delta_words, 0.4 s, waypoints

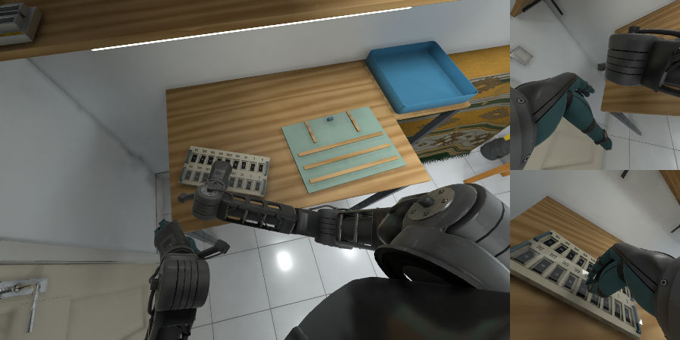R -120 703 287, 2 98 20, 15 -20 97, 9, tips 15 33 124, 24 57 126, 6 57 125, -10 43 57. L -180 577 54, 0 100 0, 71 0 -71, 96, tips 15 12 123, 21 -106 124, 4 -106 125, -13 -107 122. Base. Head -45 66. Camera 756, 0 91 41, 100 0 0

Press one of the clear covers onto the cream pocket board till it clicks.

R left 3 down 7 away 1 tipaway 0 close 9t501504499i499498499m500497499r500499503 L right 0 B500500500 E501500
